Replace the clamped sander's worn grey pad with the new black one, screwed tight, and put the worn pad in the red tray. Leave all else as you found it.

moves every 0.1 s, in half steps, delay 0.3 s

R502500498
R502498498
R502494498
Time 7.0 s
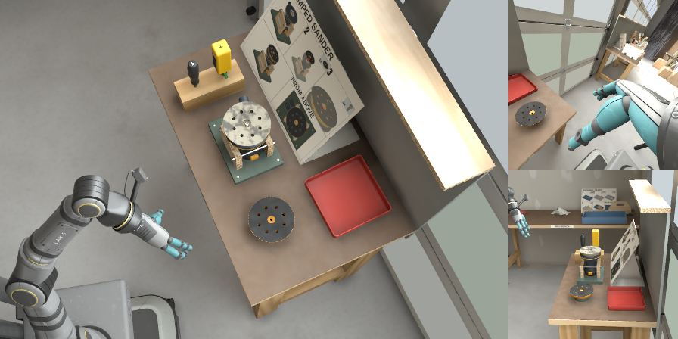C571 R464803321532591527560503420080t513490603i518589604m503590605e388819297

Re500494500
hold
R502498498
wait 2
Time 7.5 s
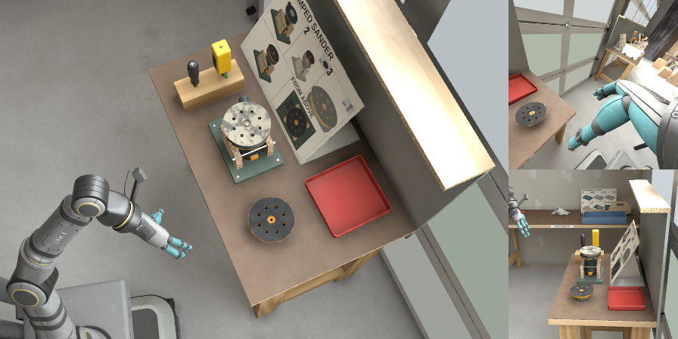C571 R464803321532591527560503420080t513490603i518589604m503590605e389819297

B501501500
B504507500
B510516500
B517527500
B523536500
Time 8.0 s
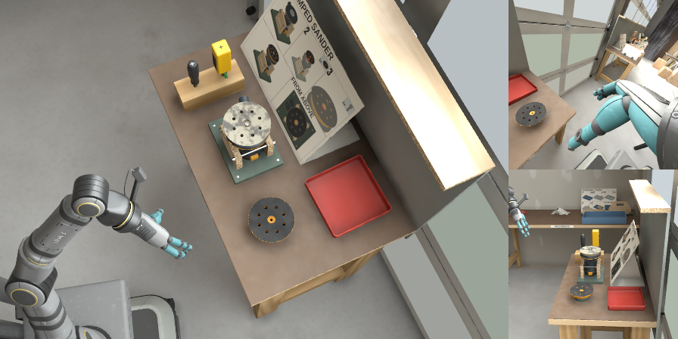C571 R464803321532591527560503420080t513490603i518589604m503590605e388818297

B528544501
B533550501
B536555500
B539559500
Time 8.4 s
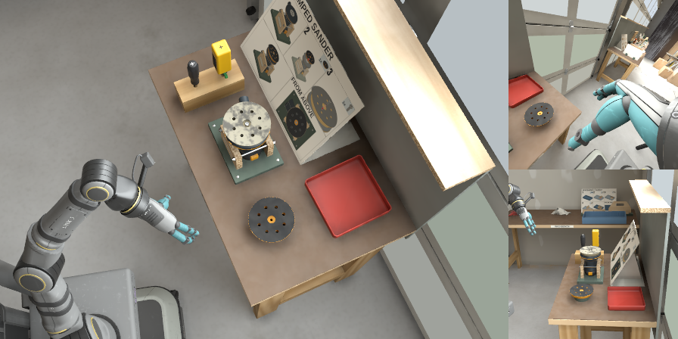C571 R469803331532591528560503420080t513490603i518589604m503590605e393818307

B539561500
B539561501
B538559501
B536556501
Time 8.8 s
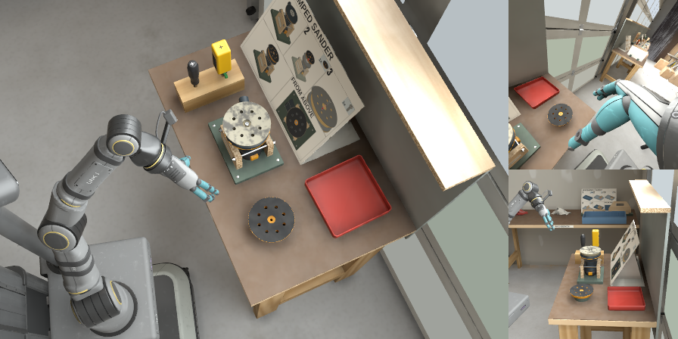C571 R479803355532591528560503420080t513490603i518589604m503590605e403818330

B533551500
B528544500
B523535500
B516525500
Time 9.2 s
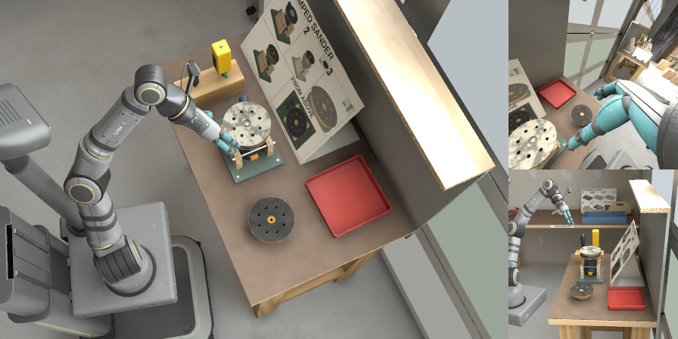C571 R491803381532591527560503420080t513490603i518589604m503590605e415818356

B510516500
hold
hold
hold
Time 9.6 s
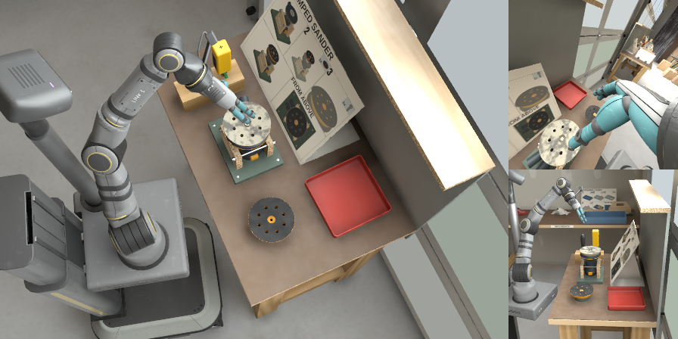C571 R498803397532591527560503420080t513490603i518589604m503590605e422818372

hold
hold
hold
hold
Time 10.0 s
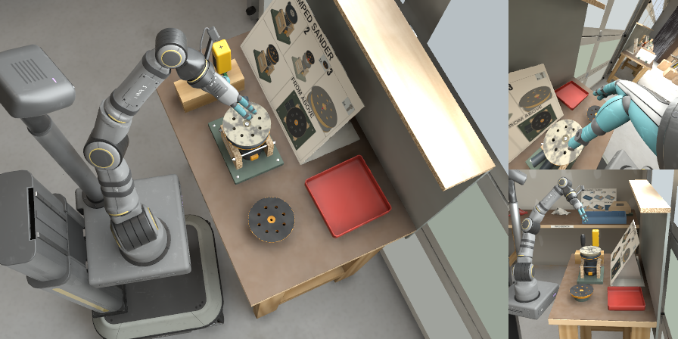C571 R499803398532591528560503420080t513490603i518589604m503590605e423818374

R500510508504490498500t500501500i500499500
R498520518506480498500t500506501i500497501m500498500
R498520518506480498500t500501500i500499500e465492473
R500510508m500499500e483482462
Re501476454
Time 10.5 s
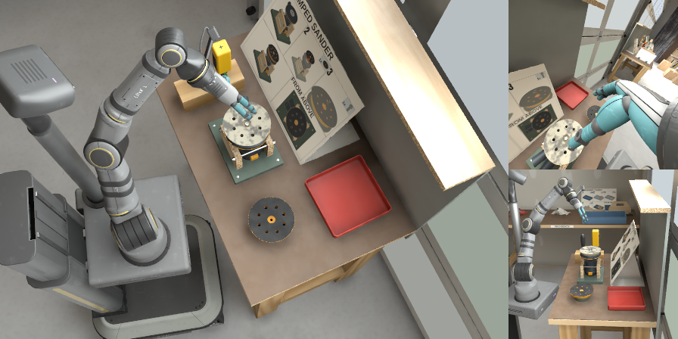C571 R499803399532590528561503421080t513490603i518589604m503590605e422818374

R502506504504494500500t500500501i500499500m500498500e497478454
R498518518508480498500e479484454
R495532532512468496500t500503501i500498501m500497500e465488447
R495540538514460494500e461492447
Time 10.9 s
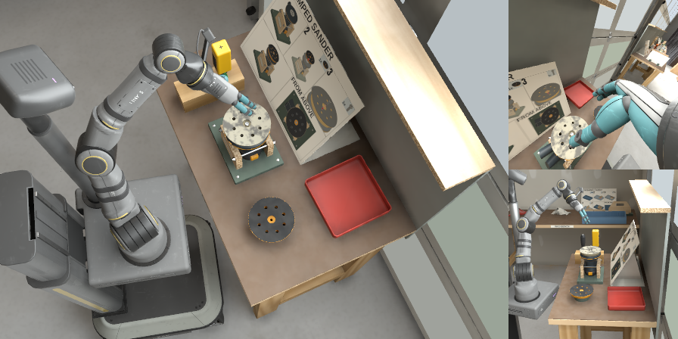C571 R498806402530589533567505426080t513492604i518587605m503588605e418816369

R495544540514458496500i500498501m500499500e465496453
R497542540514458496500t500506501i500495501m500499500e469498461
R495542542514458496500t500502500i500499500m500498500
R495542542514460494500t500502500i500499500
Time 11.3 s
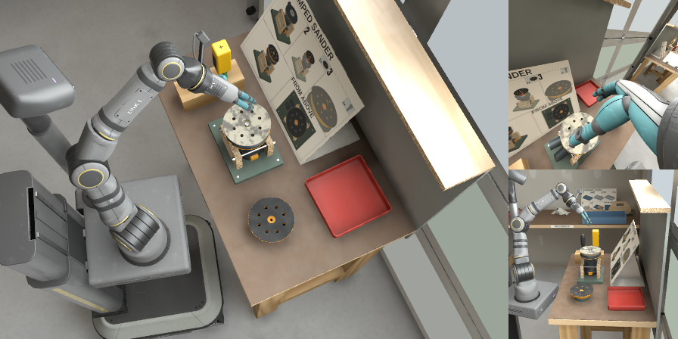C571 R497810407526587542578507438080t513493604i518586605m503585605e413813360

R495542542516458494500t500511501i500495501m500495500
R497542542516458494500t500502500i500497500
R497542542516458496500t500502499i500498499m500496500
R497544542514460496500t500498499i500500499
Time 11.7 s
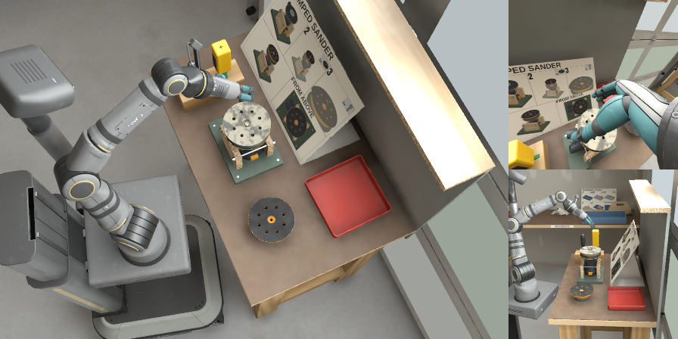C571 R496817414516582555591509460074t513497605i518583606m503584605e408813354

R497544542514460496500
R497542542514458496500t500506500i500497500m500496500
R497542542514458496500t499500500i500499500m500499500
R497542542514458496500t500499500i500499500
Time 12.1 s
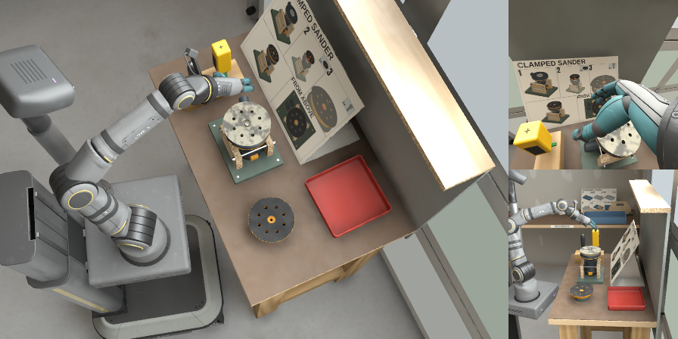C571 R494825423503577564598509485065t513501605i518579606m503579605e408812348

R497542544514458494500
R497542544516458494500
R497540542514460496500
R499536536512466496500
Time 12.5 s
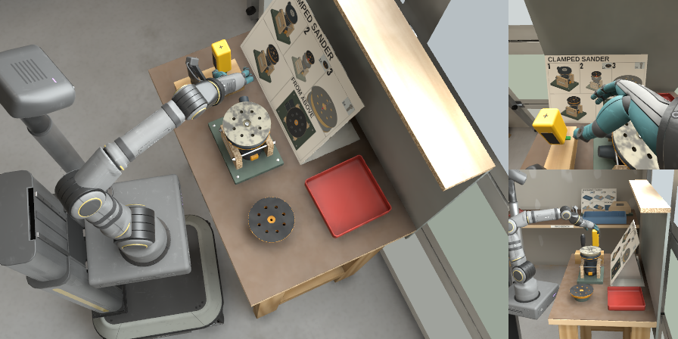C571 R493832430488571569599506511062t513502605i518578606m503577605e413810343

R499528528510474496500
hold
hold
hold
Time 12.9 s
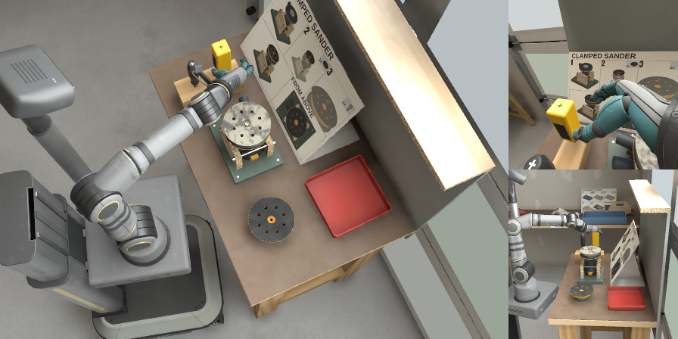C571 R491839438473566570594502534064t513501605i518578606m503578605e423808341

R502500498
hold
R500504506
R494514522
R487524534
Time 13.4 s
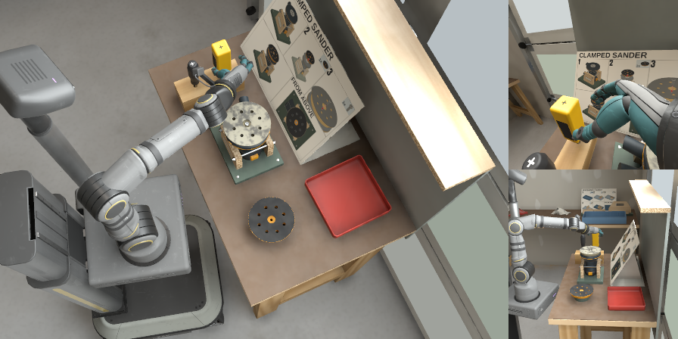C571 R491841440470564570592500540064t513501605i518578606m503578605e425808341

R485530540
R485530536
R487530534
R487528530
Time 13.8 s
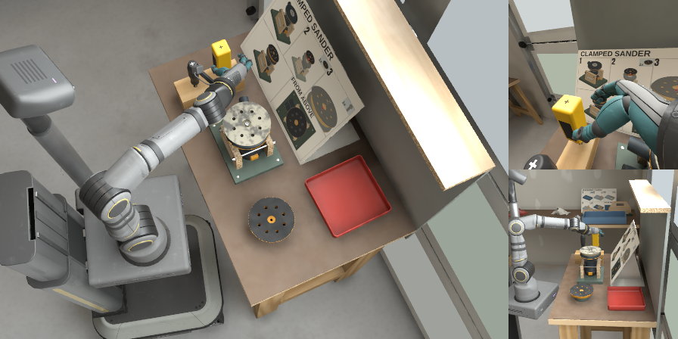C571 R490843443469564570592500540064t513501605i518578606m503578605e427808342

R487528530
R490522524
R494514516
hold
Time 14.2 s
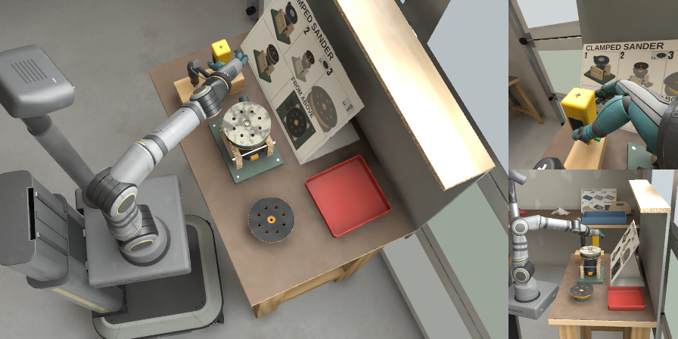C571 R488849449469565570592500540064t513501605i518578606m503578605e430808344

hold
Rt500504500i500496500m500495500
Rt500510500i500490500m500489500
Rt500511500i500489500m500488500
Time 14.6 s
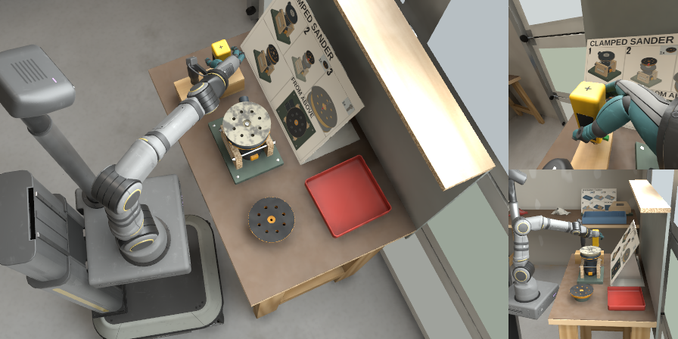C571 R486852453470565570592500540064t513501605i518578606m503578605e432808345

Rt500510500i500489500m500488500
Rt500510500i500488500m500488500
Rt500510500i500492500m500498500
Rt500503499i500497499m500499499
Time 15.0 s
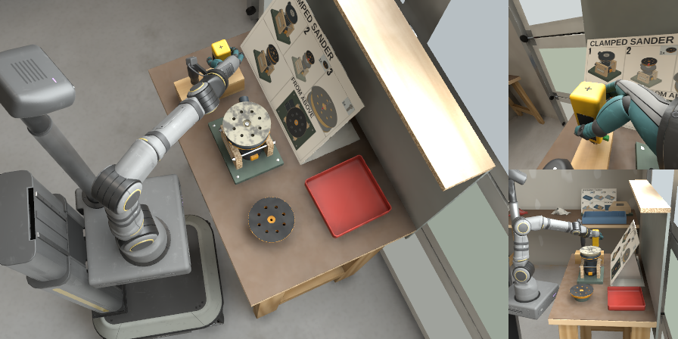C571 R486852453470564570592500540047t513509605i518569606m504568605e432808345

Rt501516497i500490498m500495498
Rt502528493i499482495m500490497
Rt503532490i499480493m500489496
Rt503534489i499477493m500487496
hold
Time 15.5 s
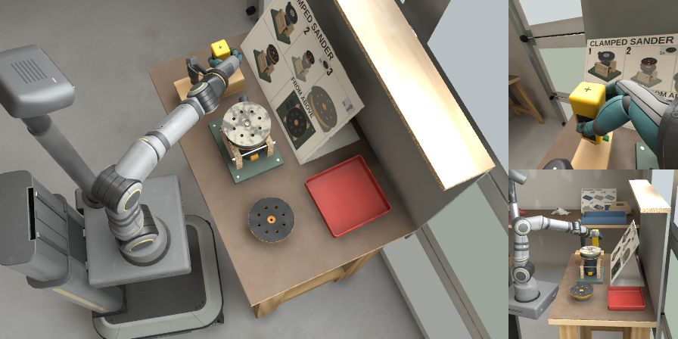C571 R486852453470564570592500540037t513513605i518562606m503563605e432808345

hold
Rt503533489
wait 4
R504498496
hold
hold
hold
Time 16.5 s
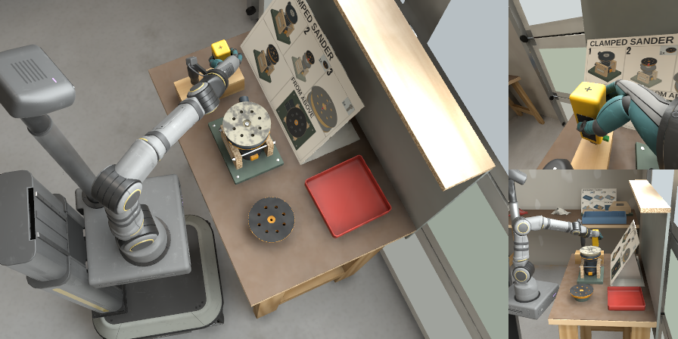C571 R486852453470564570592500540036t513514605i517562605m503562605e432808345

R502470498
R502442498
R502410498
R502400494
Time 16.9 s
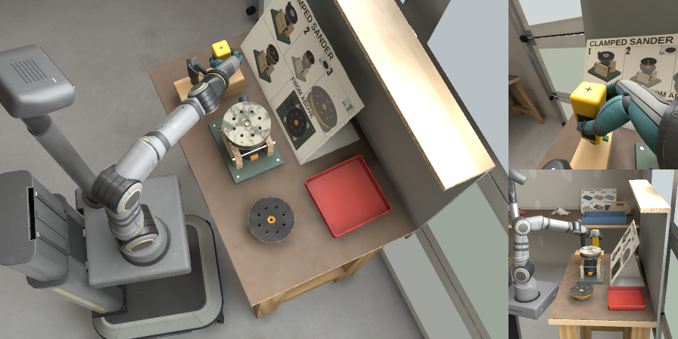C571 R486852453470564570592500540036t513514605i517562605m503562605e432808345

R504392486
R511390474
R517392454
R521398436500502500500
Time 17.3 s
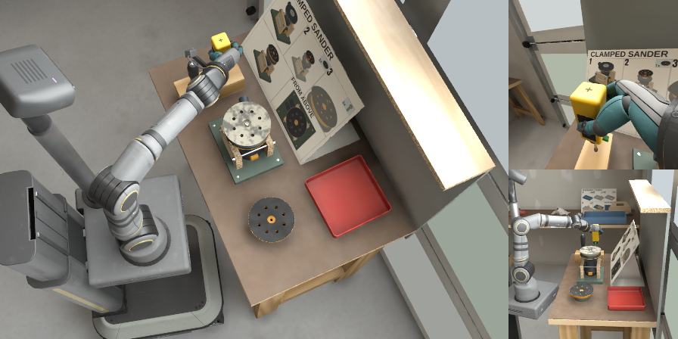C571 R486840453470565570592500540036t512514605i517562605m503562605e431808345

R528404423
R530410415500502500500
R534420407500502502500
R536430397
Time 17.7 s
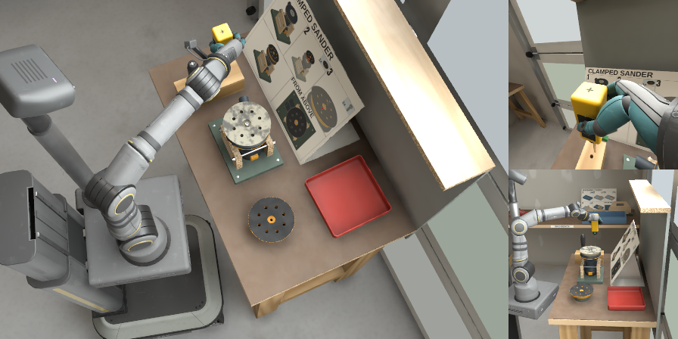C571 R489822446470565570592500540036t512514605i517562605m503562605e429808343

R538444391500504500500
R540458385
R540476383500504500500
R540490387
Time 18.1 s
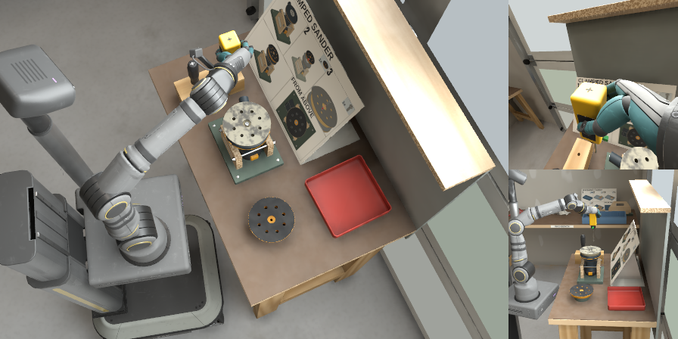C571 R494807431471565571592500538036t512514605i517562605m503562605e426808341

R532510409
R523522438500502500500
R513522468
R506512486
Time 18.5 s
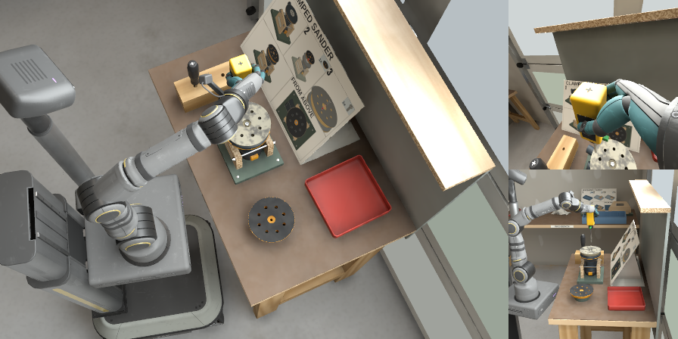C571 R500802412472565571593500536036t512514605i517562605m503562605e424808340

hold
hold
hold
R502506502496500500500
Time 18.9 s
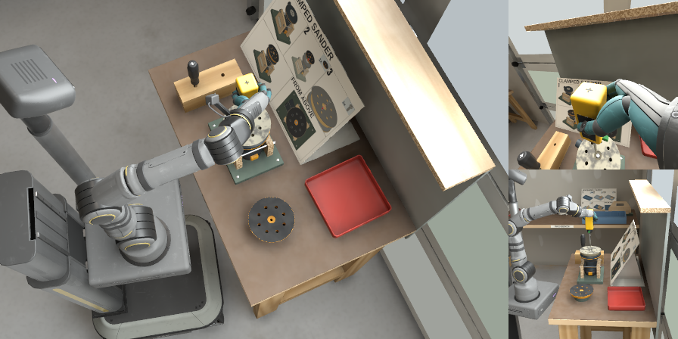C571 R503805404473564572594500535036t512514605i517562605m503562605e423808339

R500512504492500498500
R500516504
R500516500
R502514498498500500500
R502514498
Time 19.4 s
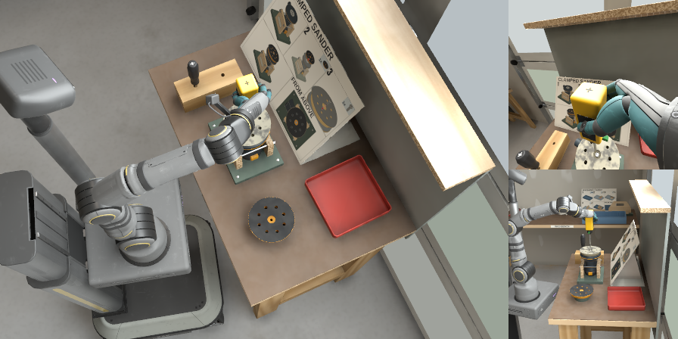C571 R503806404473566570594500535036t512514605i517562605m503562605e423808339

R502512498
R502512498
R502510498
R502508498
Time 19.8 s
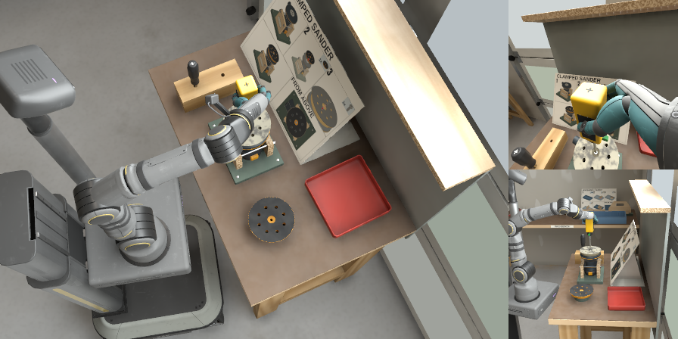C571 R503809404474568569594500535036t512514605i517562605m503562605e422808339

hold
hold
hold
hold
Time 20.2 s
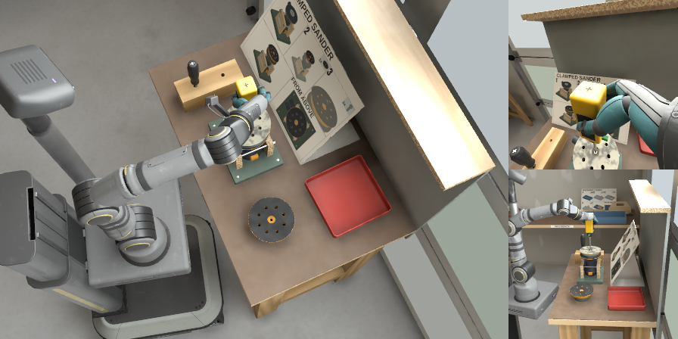C571 R503810404474567569594500535036t514514605i518562605m503562605e421808339

hold
hold
Rt501533489
hold
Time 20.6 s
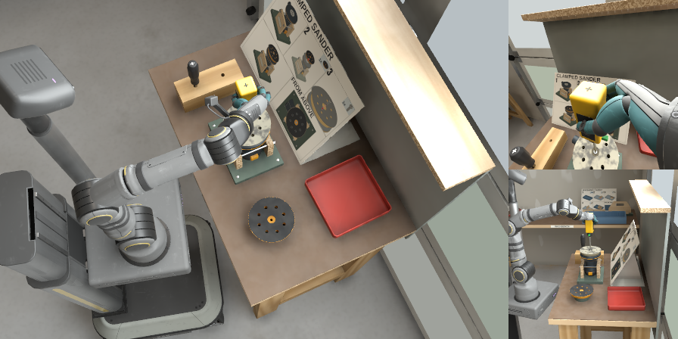C571 R503810404474567569594500535036t514514605i518562605m503562605e421808338

hold
hold
hold
hold
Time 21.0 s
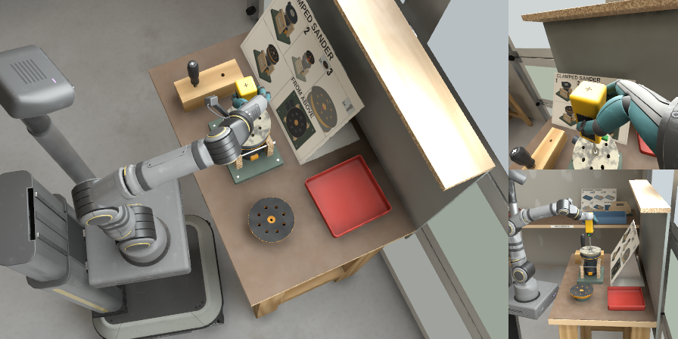C571 R503810404474567569594500535036t514514605i518562605m503562605e421808339

hold
hold
hold
R504508502
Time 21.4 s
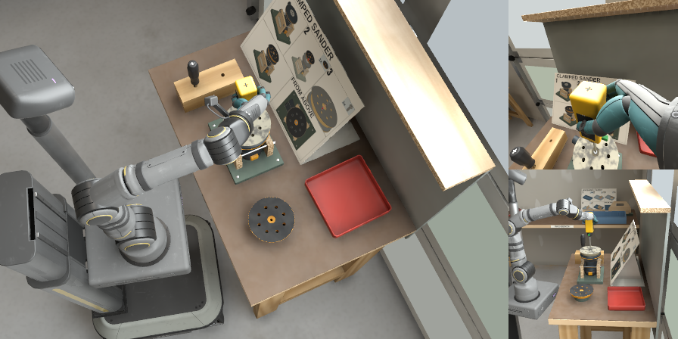C571 R503810404474567569594499535036t514514605i518562605m503562605e421808339

hold
hold
R502508500t500533489m501487497
hold
